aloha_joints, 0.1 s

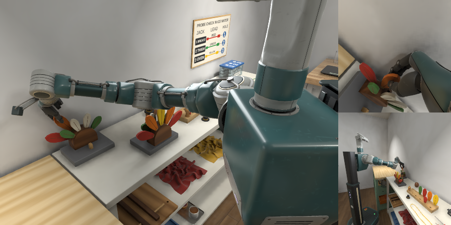R joints 67 44 -51 72 24 -100 43, 640 -421 163, -27 -28 -92, 75 -66 -1, 4, tips 16 37 124, 24 56 125, 7 56 125, -10 43 56, -22 42 51. Torso joints 712. Base. Camera 244 363 619, -2 -88 -48, -100 2 0
[1.173, 0.762, -0.888, 1.255, 0.413, -1.752, 0.748, 0.04, 0.016, 0.037, 0.124, 0.024, 0.056, 0.125, 0.007, 0.056, 0.125, -0.010, 0.043, 0.056, -0.022, 0.042, 0.051, 0.712, 0.000, 0.000, 0.000]

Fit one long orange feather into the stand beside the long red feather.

[1.160, 0.771, -0.886, 1.263, 0.414, -1.745, 0.753, 0.00, 0.017, 0.048, 0.120, 0.023, 0.050, 0.123, 0.006, 0.051, 0.123, -0.010, 0.042, 0.056, -0.022, 0.042, 0.051, 0.712, 0.000, 0.000, 0.000]
